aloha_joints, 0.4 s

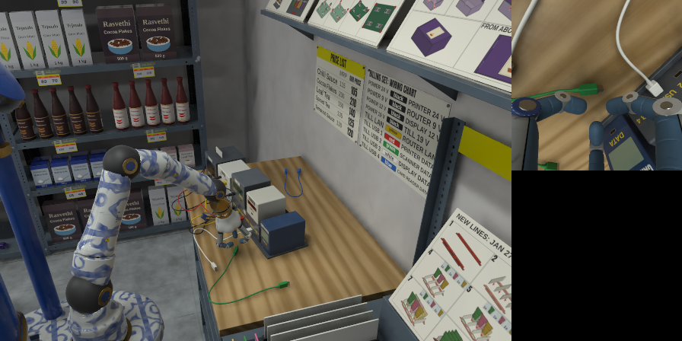R joints -40 27 -24 106 16 32 -3, 545 180 903, 29 7 -95, 93 20 30, 27, tips 0 -22 133, 18 10 132, -18 10 132. Torso joints 477. Base. Camera 119 -898 1790, 38 80 -46, 90 -43 -2
[-0.705, 0.463, -0.412, 1.857, 0.274, 0.564, -0.058, 0.19, 0.000, -0.022, 0.133, 0.018, 0.010, 0.132, -0.018, 0.010, 0.132, 0.477, 0.000, 0.000, 0.000]

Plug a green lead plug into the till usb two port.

[-0.975, 0.554, -0.609, 1.797, -0.014, 0.654, 0.174, 0.19, 0.000, -0.021, 0.133, 0.018, 0.010, 0.132, -0.019, 0.010, 0.132, 0.477, 0.000, 0.000, 0.000]
